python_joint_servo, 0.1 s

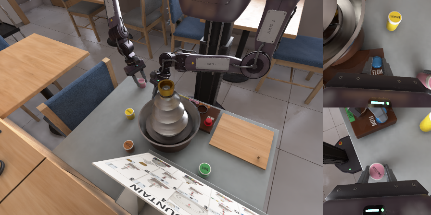R joints 32 83 -88 112 -24 -3 -149, 280 -282 793, 13 40 -91, 95 -30 0, 42. L joints 29 6 -91 88 4 -76 -102, 355 -134 803, 50 -9 -86, -19 -98 -1, 26. Torso joints 810. Base. Camera 802 230 1455, -49 -37 -79, -52 85 -8
right.servo_j([0.556, 1.451, -1.535, 1.959, -0.412, -0.052, -2.595])
right.gripper.move(0.042)
left.servo_j([0.513, 0.110, -1.591, 1.530, 0.062, -1.325, -1.783])
left.gripper.move(0.026)
torso.move(0.810)
base.move(0.000, 0.000, 0.000)

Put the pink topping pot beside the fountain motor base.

right.servo_j([0.556, 1.456, -1.535, 1.966, -0.412, -0.055, -2.594])
right.gripper.move(0.037)
left.servo_j([0.506, 0.120, -1.576, 1.548, 0.046, -1.327, -1.789])
left.gripper.move(0.015)
